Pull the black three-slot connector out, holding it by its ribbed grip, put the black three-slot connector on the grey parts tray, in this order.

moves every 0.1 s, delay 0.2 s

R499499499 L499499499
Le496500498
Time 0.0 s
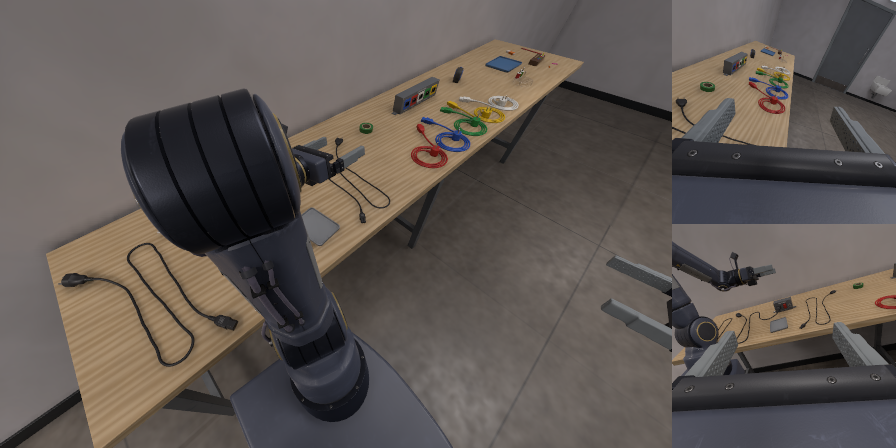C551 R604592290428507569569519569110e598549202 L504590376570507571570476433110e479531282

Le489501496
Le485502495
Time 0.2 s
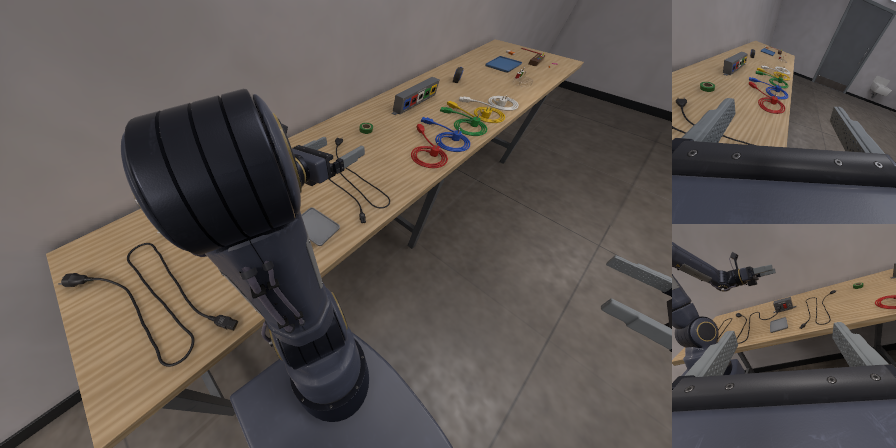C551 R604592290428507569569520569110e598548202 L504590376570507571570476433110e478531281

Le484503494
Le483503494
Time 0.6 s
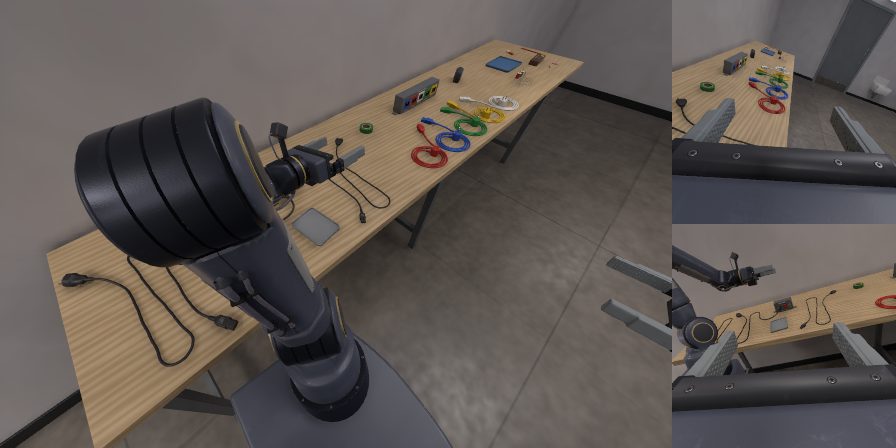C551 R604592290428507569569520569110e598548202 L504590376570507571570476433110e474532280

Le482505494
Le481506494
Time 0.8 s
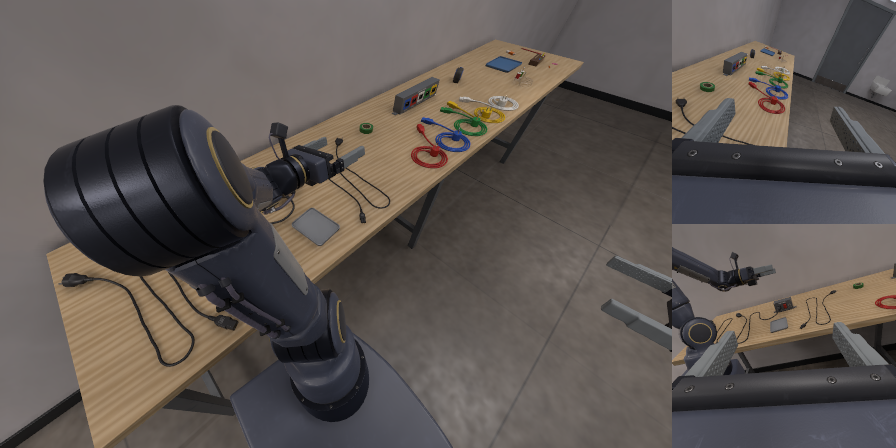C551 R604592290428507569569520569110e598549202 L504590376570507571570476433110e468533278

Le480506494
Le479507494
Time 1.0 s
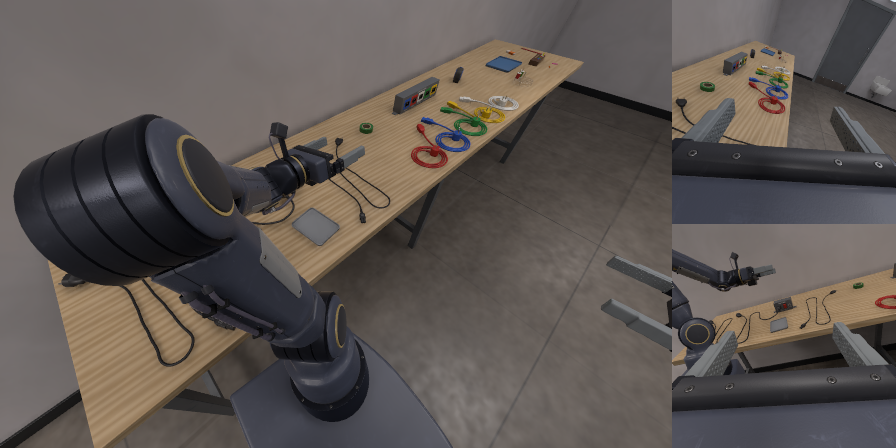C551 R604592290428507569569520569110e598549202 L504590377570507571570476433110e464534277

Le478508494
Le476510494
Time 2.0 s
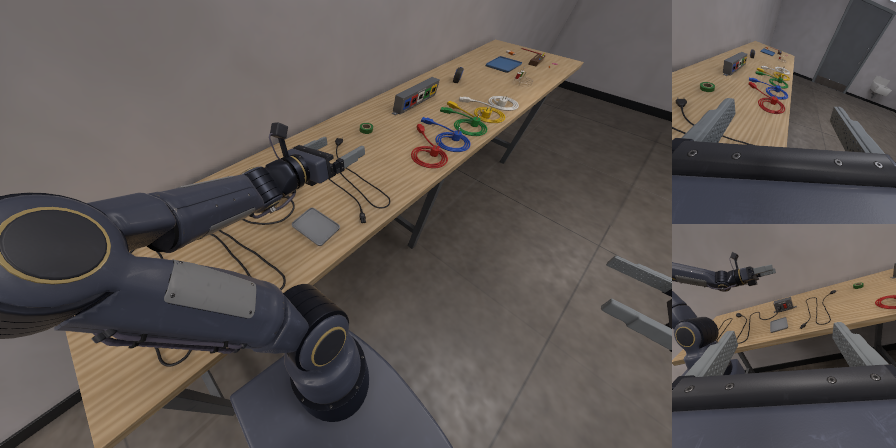C551 R604592290428507569569520569110e598549202 L504590377570507571570476433110e436548272

Le469530502
Le470532504
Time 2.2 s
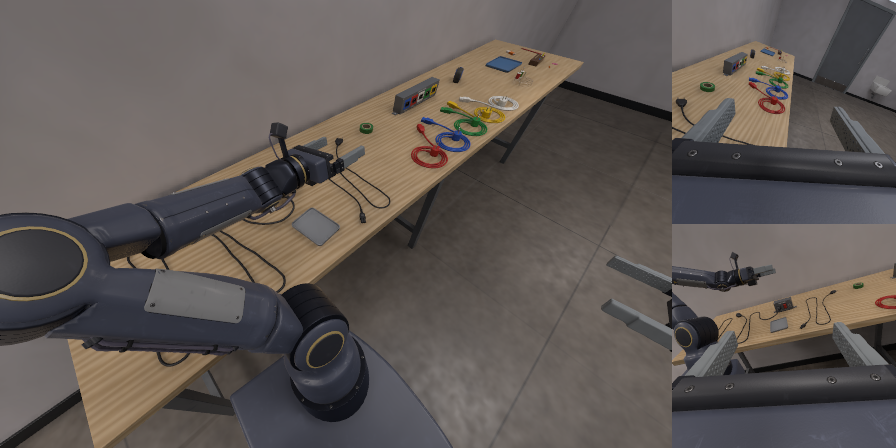C551 R604592290428507569569520569110e598549202 L504590376570507571570476433110e429554272

Le472533505
L499500499500500500460e473536507
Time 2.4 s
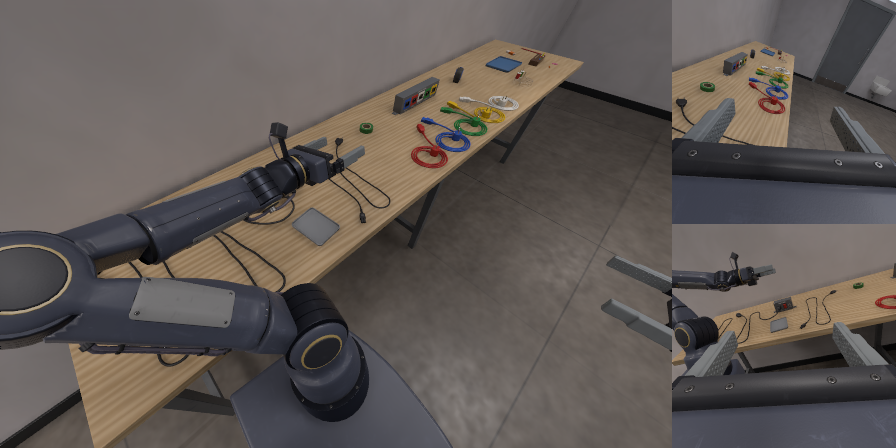C551 R604592290428507569569519569110e598549202 L504590377570507571570476433110e423561273

L497503501499497501460e468550512
L494509503496494501460e465566520
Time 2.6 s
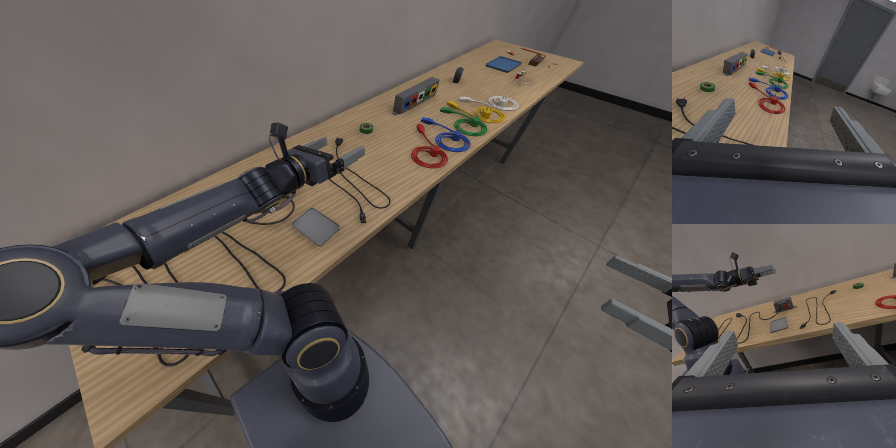C551 R604592290428507569569520569110e598549202 L504590376570507571570476433110e417569274

L490516505493491502500e471568524
L485518509492487502460e483549521
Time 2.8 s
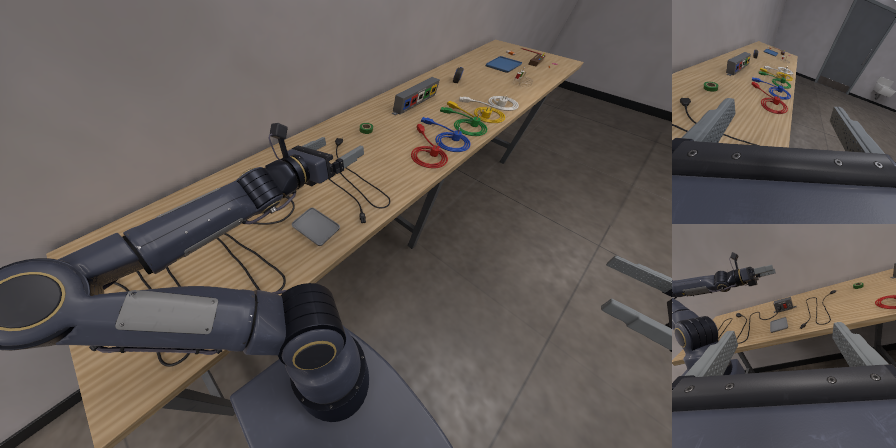C551 R604592290428507569569520569110e598549202 L503592377567509573573475436098e409583278

L483521509491485503460
L482522509491484504500
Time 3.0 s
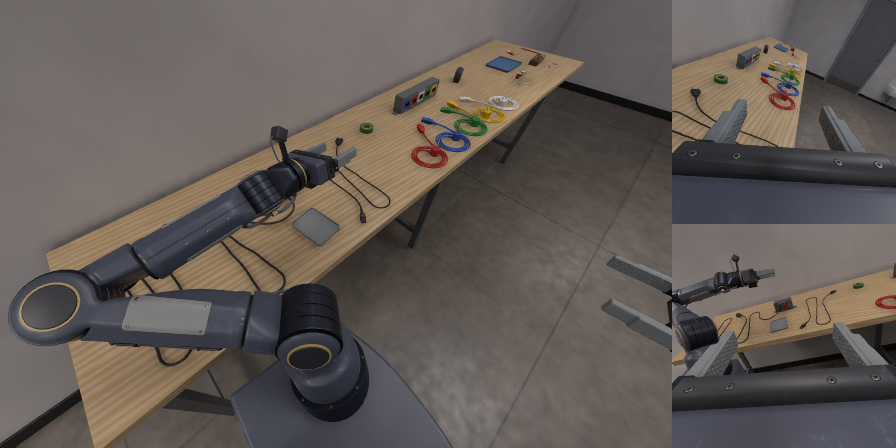C551 R604592290428507569569520569110e598548202 L500596379561514578578472444069e405594283

R500500499 L482523509491484504500
L481523509491484503500e503492511
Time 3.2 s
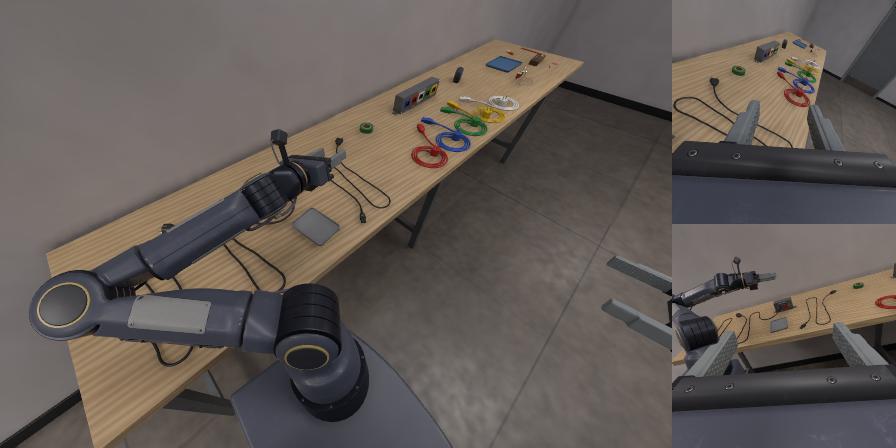C551 R604592290428507569569519569110e598548202 L497601381551521584585471456043e405596285

L481522508491484503500e504487511
L482522507491484503500
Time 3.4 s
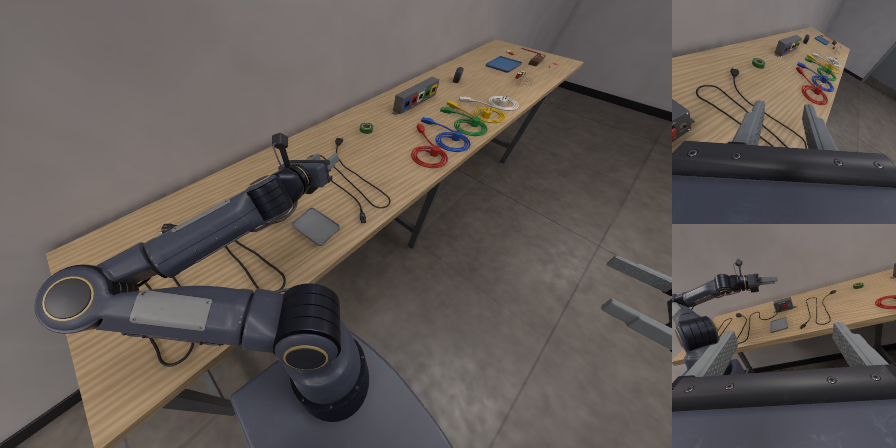C551 R604592290428507569569519569110e598549202 L493606384540528587590471468043e405595288

L482522508491484503500
L482522508491484503500
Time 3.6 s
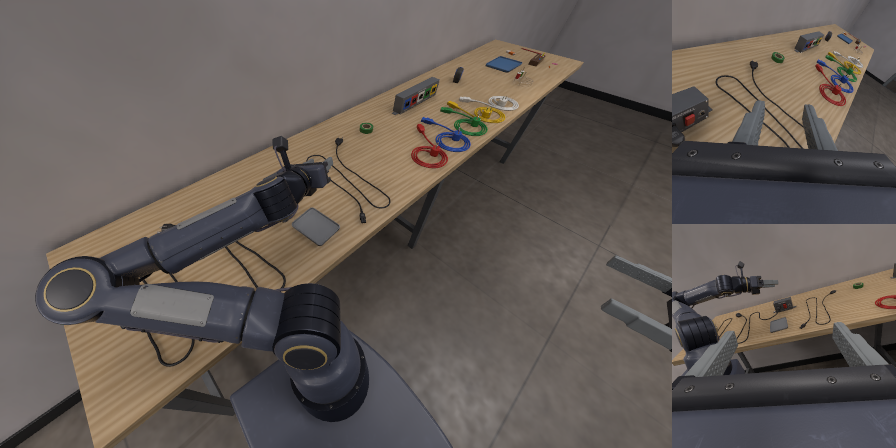C551 R604592290428507569569519569110e598549202 L489611385529534589594471481043e406593290

L481523507491484503500
L481523506491484504500
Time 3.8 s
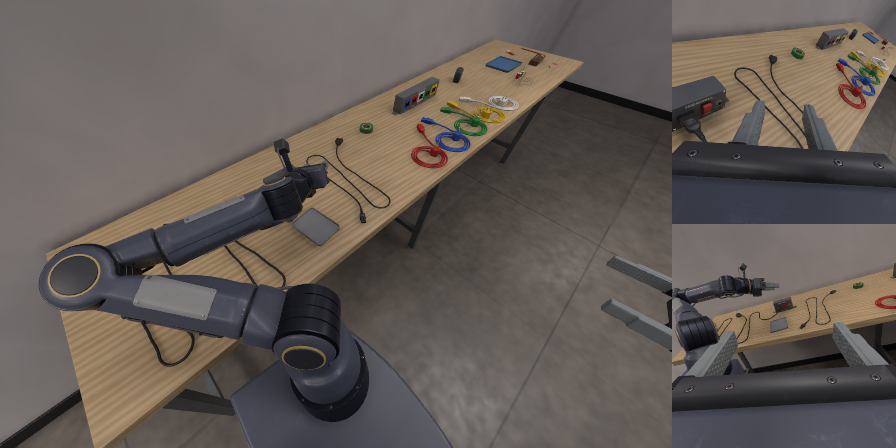C551 R604592290428507569569520569110e598549202 L485615387518541590596472493043e408589294

L482521506491484503500
L482521506491484503500
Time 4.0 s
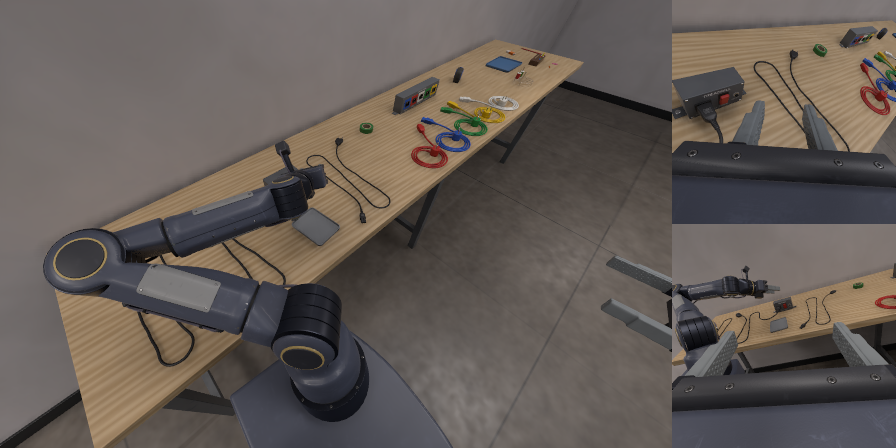C551 R604592290428507569569520569110e598549202 L481621389506547588597475506043e410586298

L482522505491484503500e513486525
L482522505490484503500e513488525
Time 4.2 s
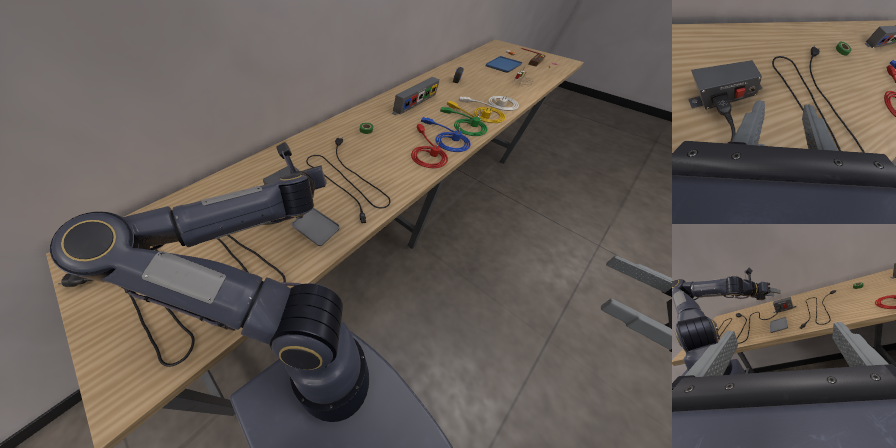C551 R604592290428507569569520569110e598549202 L477625390495552585596478519043e413582303

L482521505491485503500e515490525
L482521505491485503500e516492525
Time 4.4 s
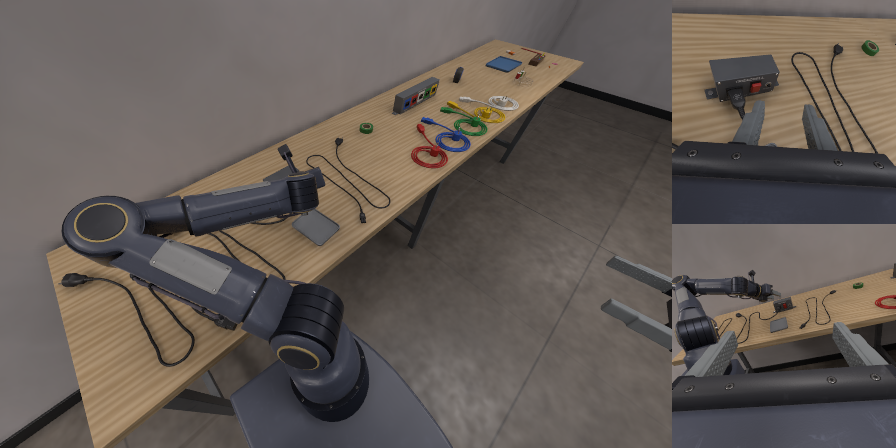C551 R604592290428507569569519569110e598549202 L473630392484558580593481532043e415580309

L482521504491484503500e515494525
L482520504491484503500e515498525
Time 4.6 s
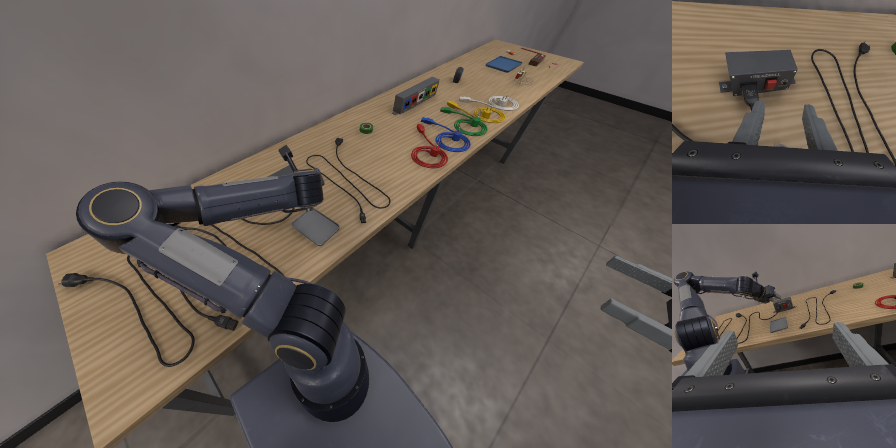C551 R604592290428507569569520569110e598549202 L471634393477561575590485540043e417578311

L483519503492485503500e513501524
L486517503492487503500e511504522
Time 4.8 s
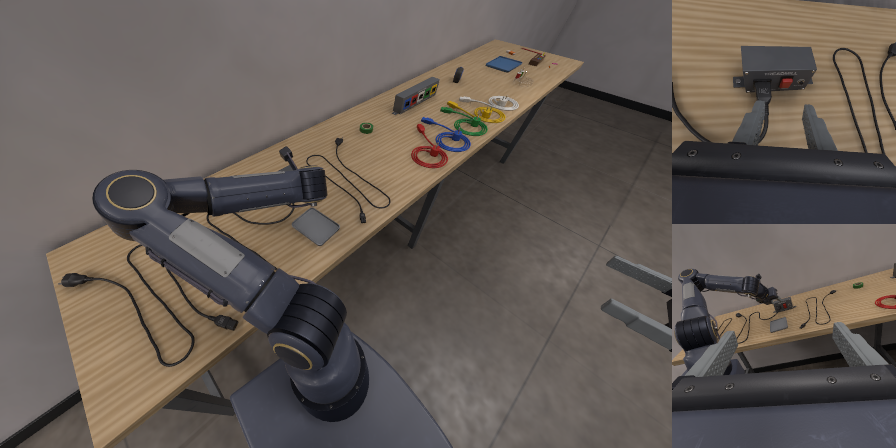C551 R604592290428507570569520569110e598549202 L466639394464566566584491554043e422577319

L489513502494490502500
L493508500496493501500
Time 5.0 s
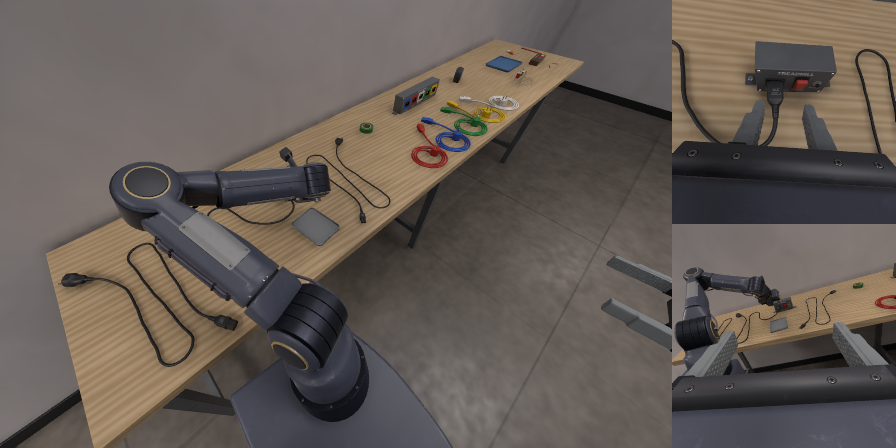C551 R604592290428507569569519569110e598549202 L463643395457569558578497563043e424578324

L496503499
hold
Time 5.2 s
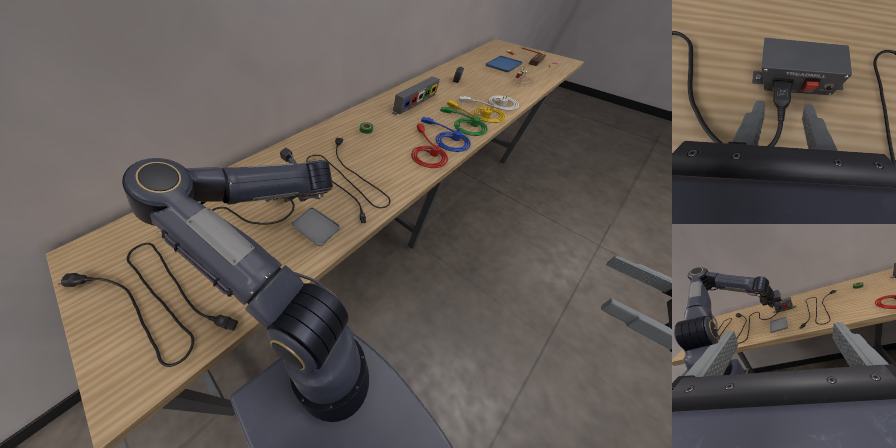C551 R604592290428507569569520569110e598548202 L461645396453570553574499567043e425579326

hold
hold
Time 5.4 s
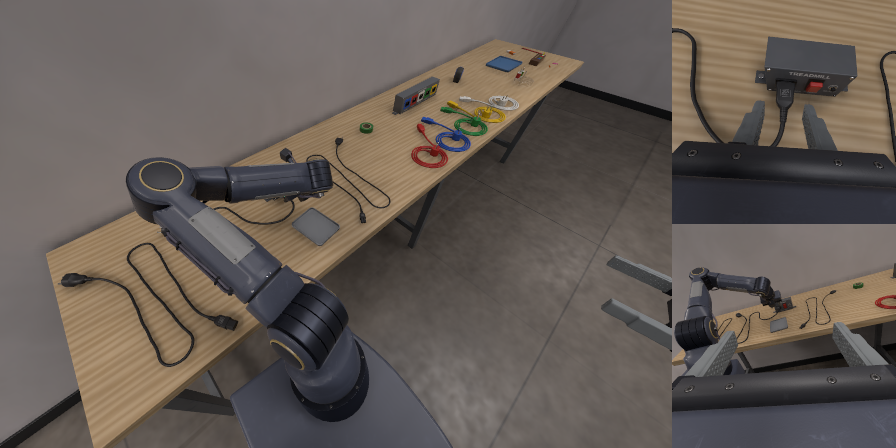C551 R604592290428507569569520569110e598548202 L461646396453571553574500567043e425579326

hold
hold
L500498498
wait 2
L499499499
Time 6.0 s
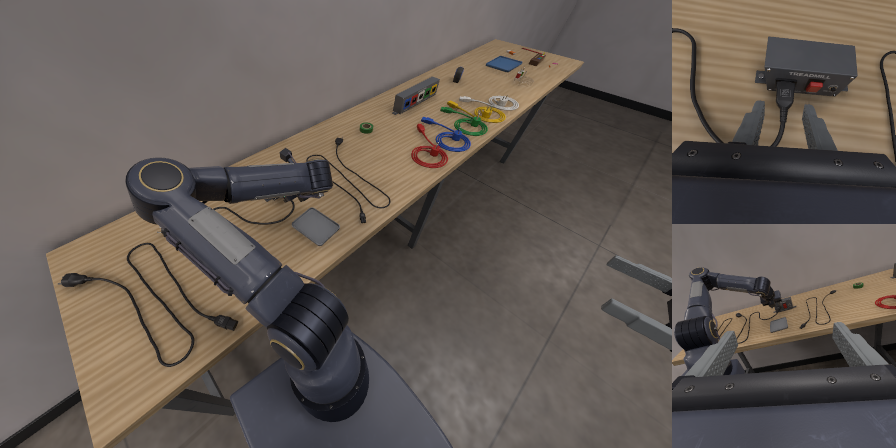C551 R604592290428507569569520569110e598548202 L461646396453571553574500567043e425579326

hold
L499500500
L497506503
L494512507
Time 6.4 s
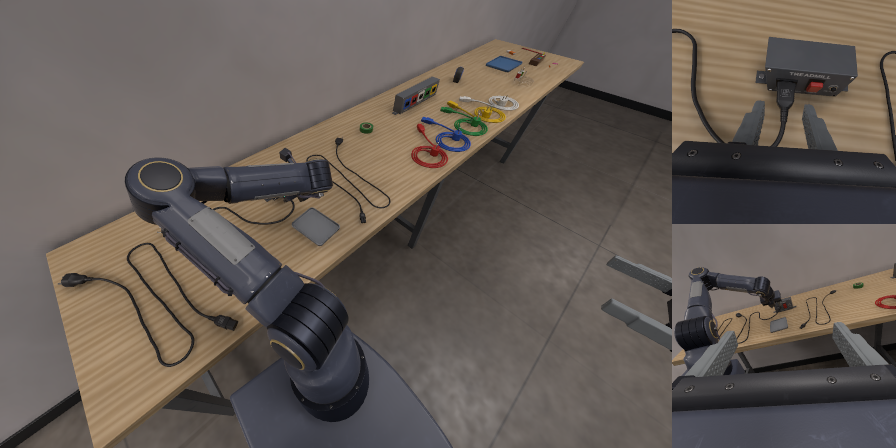C551 R604592290428507569569520569110e598548202 L461646396453571553574500567043e425579326

L491516510
L489519512
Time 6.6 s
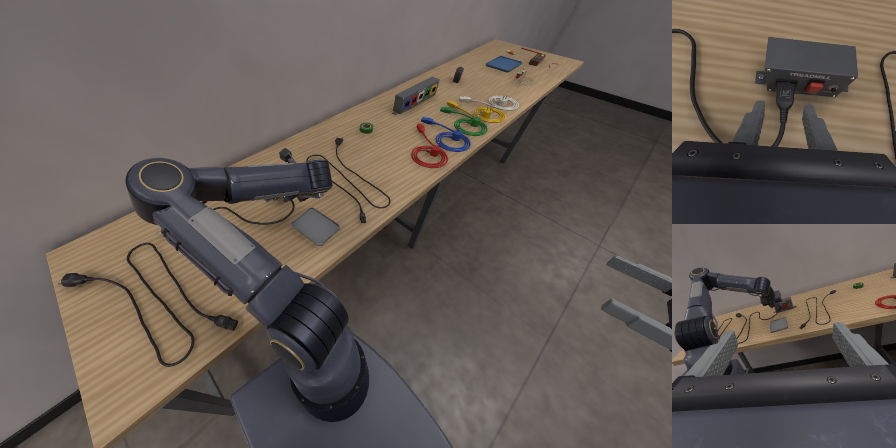C551 R604592290428507569569520569110e598548202 L460647396452571553574500567043e425579327

L490516511500501500500
L492511508
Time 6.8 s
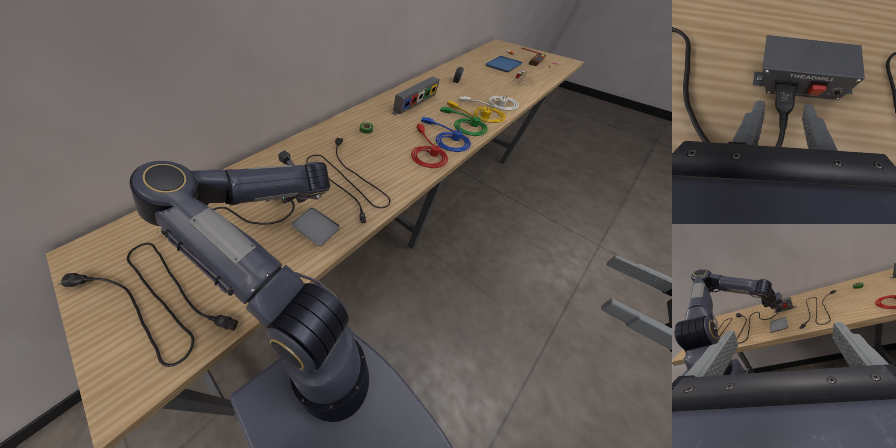C551 R604592290428507569569520569110e598548202 L458651399452571552574500567043e424584328

L496505503
hold
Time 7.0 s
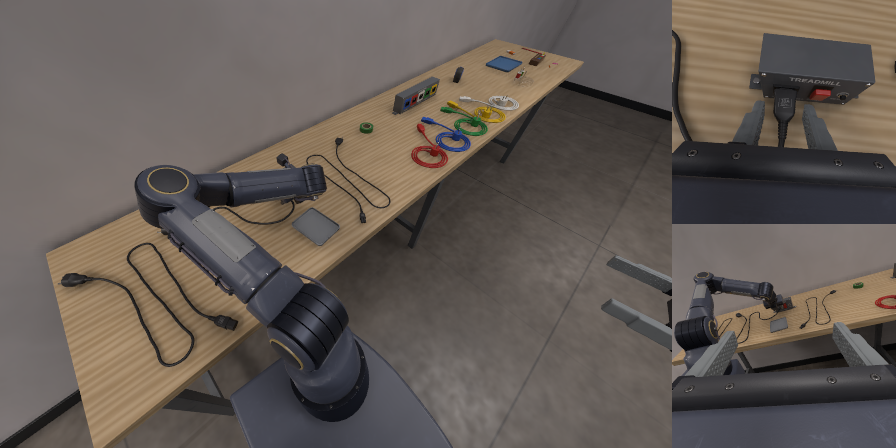C551 R604592290428507569569520569110e598548202 L456654401453571552574500567043e424585329

hold
hold
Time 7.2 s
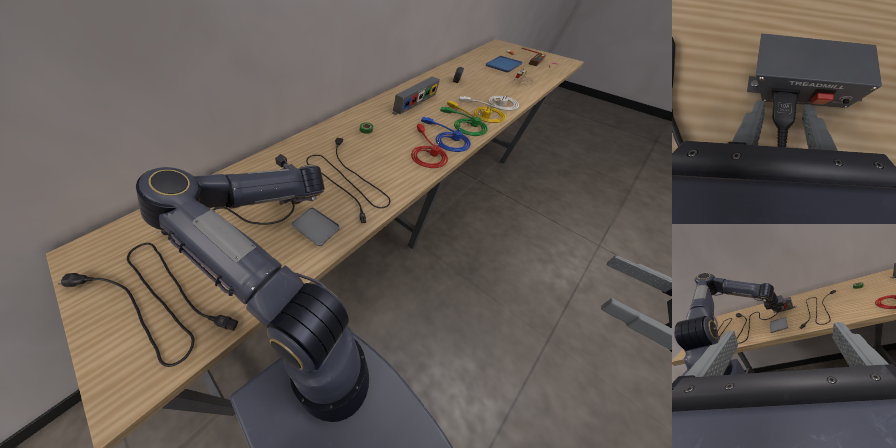C551 R604592290428507569569520569110e598548202 L455656402453571553574500567043e424586329

L499499499500500500460
L499499499500500500460
L499499499500500500460
L500499499
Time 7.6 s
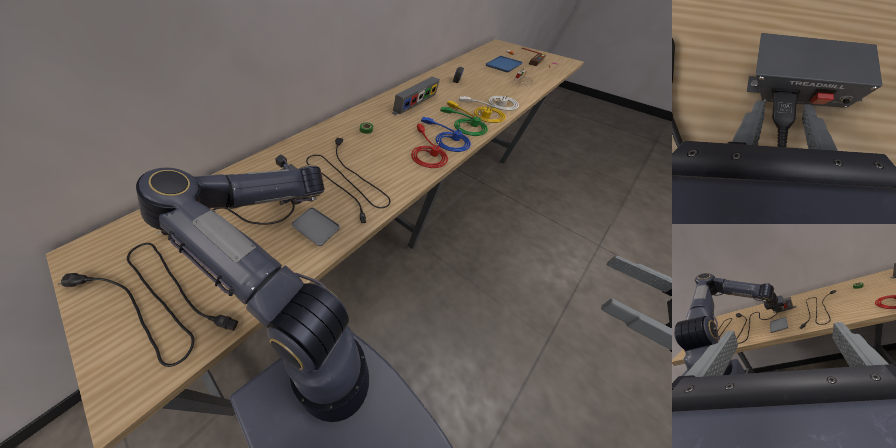C551 R604592290428507569569520569110e598548202 L455656402453571553574500567043e423586329

L500499499500500500471
hold
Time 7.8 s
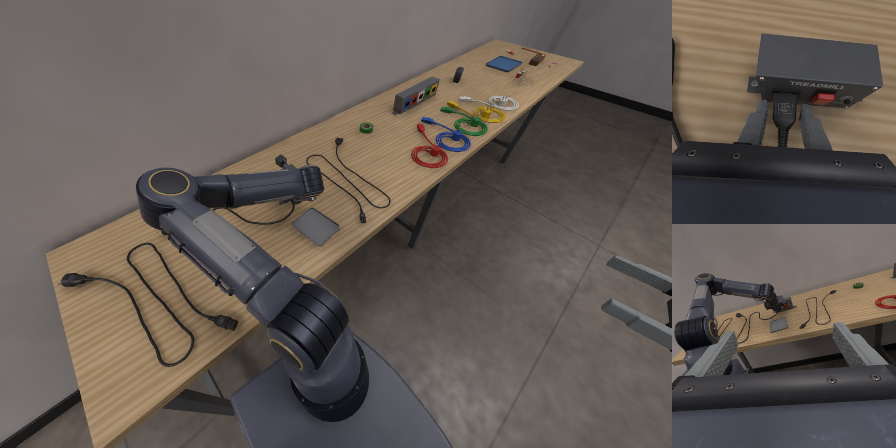C551 R604592290428507569569520569110e598548202 L455656402453571553575500567025e423586329

L501499497
L504499494
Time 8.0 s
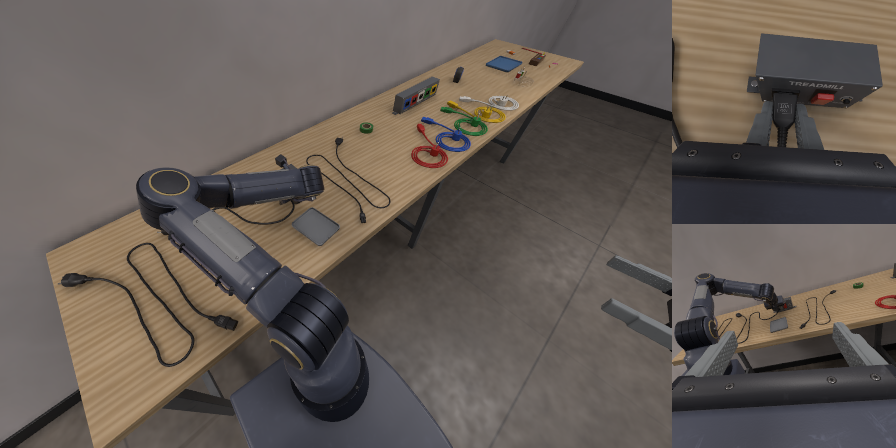C551 R604592290428507569569520569110e598548202 L455656402453571553574500567024e423586329

L507499491
L510499487
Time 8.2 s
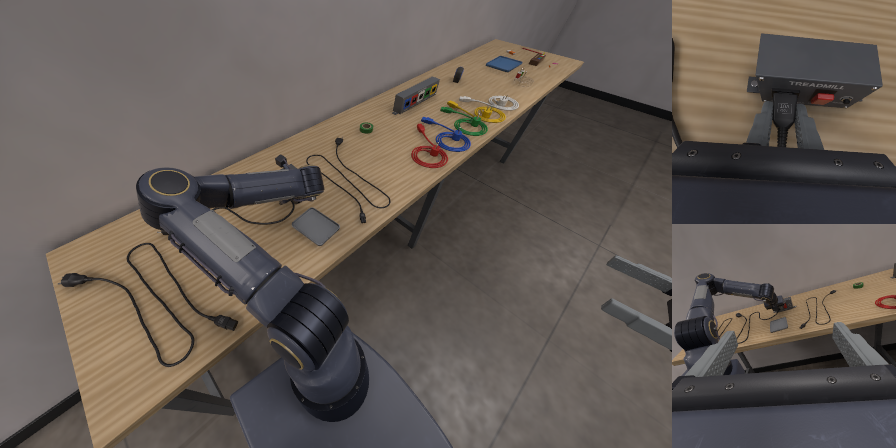C551 R604592290428507569569520569110e598548202 L455656402453570553574500567024e424586329

L514498483
L518498478
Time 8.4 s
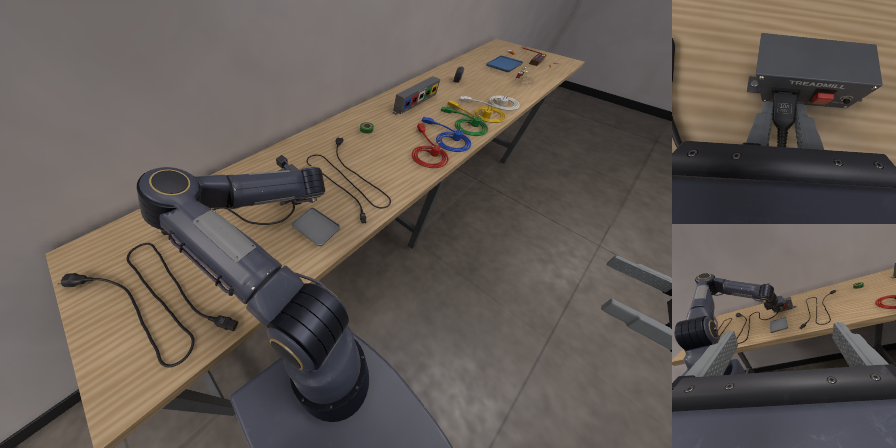C551 R604592290428507569569520569110e598548201 L456656401452570553574500567024e424586328

R500499498 L519493478499503499500
L518485481500507500500
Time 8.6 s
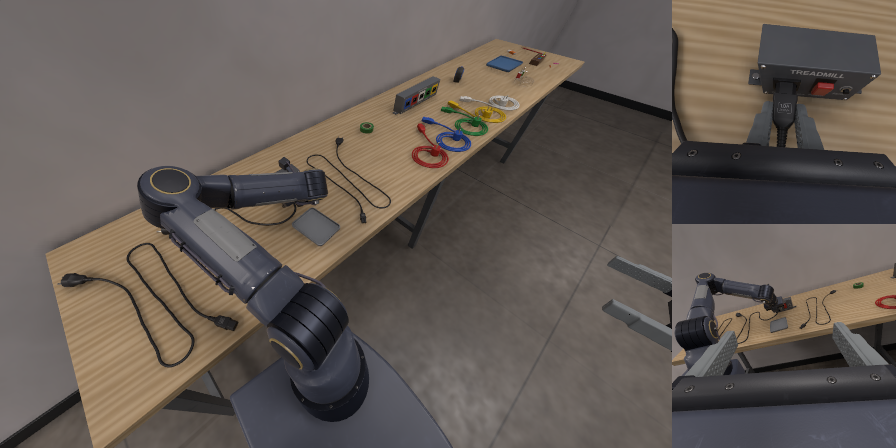C551 R605592290428507569569520569110e598548202 L459656398453570553575500567024e424586329

L515481484500509500500
R500500499 L511483487500508500500
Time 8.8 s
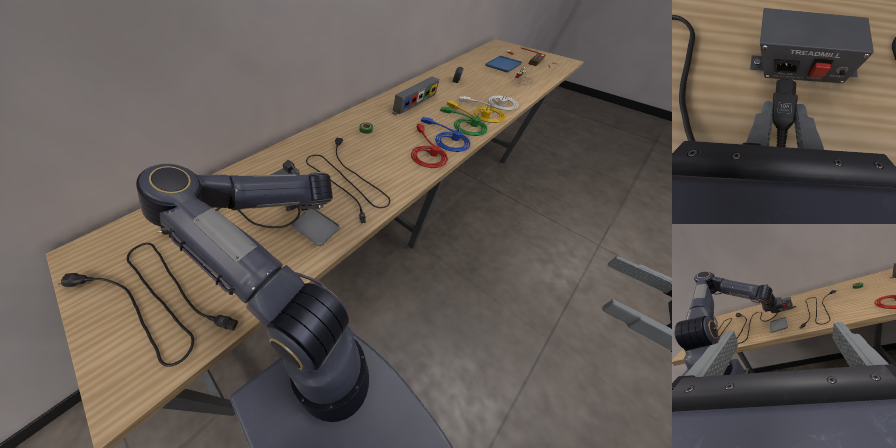C551 R604592290428507569569520569110e598548202 L463653393455571555578500563024e425583328

L507489492500505500500
hold
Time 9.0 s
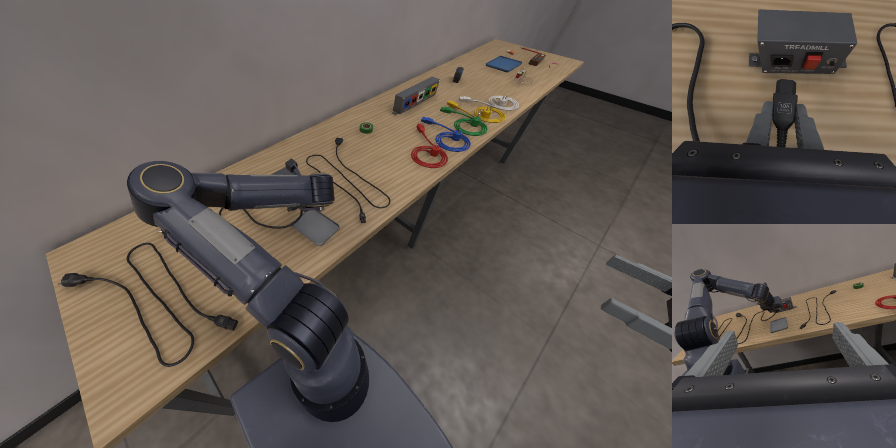C551 R604592290428507569569519570110e598548202 L466649391459571558581500558024e424579325

hold
hold
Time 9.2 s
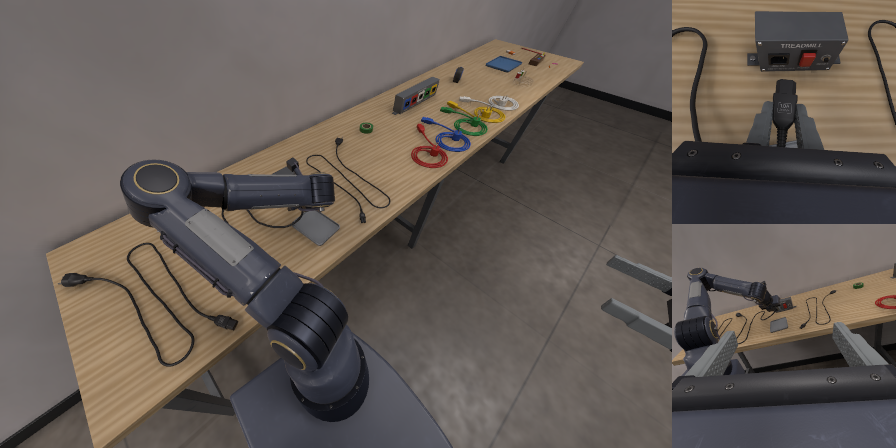C551 R604592290428507569569520569110e598549202 L467648390460571558583500556024e424578325

hold
R499499498 L503499496500503500500
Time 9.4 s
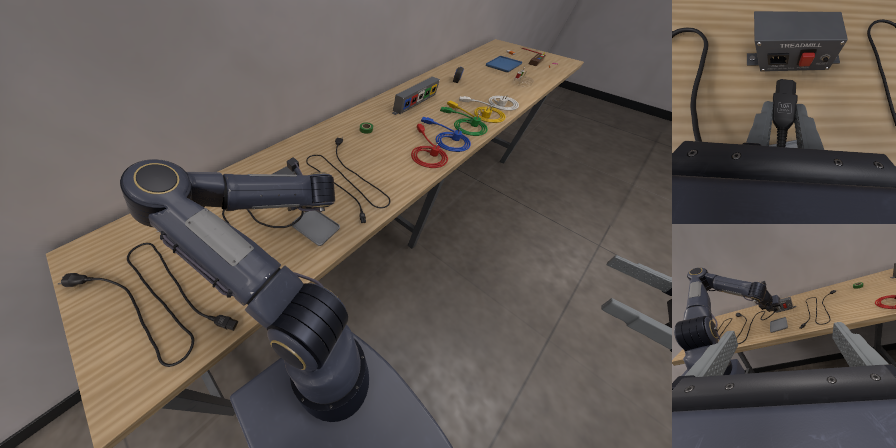C551 R604592290428507569569520569110e598549202 L467648390460571558583500556024e424579325

L507499492499506499500
L511499488497510499500
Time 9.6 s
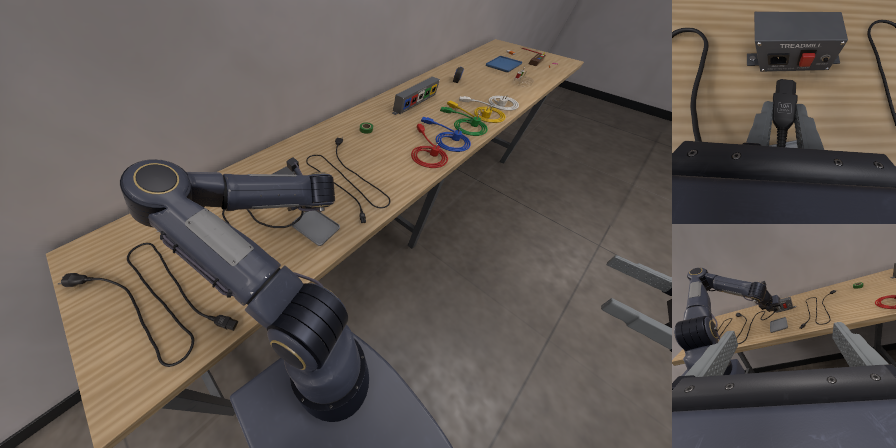C551 R604592290428507569569520569110e598548202 L467648389461571559583500555024e424578324

L514499485496514499500
L516499483496516498500
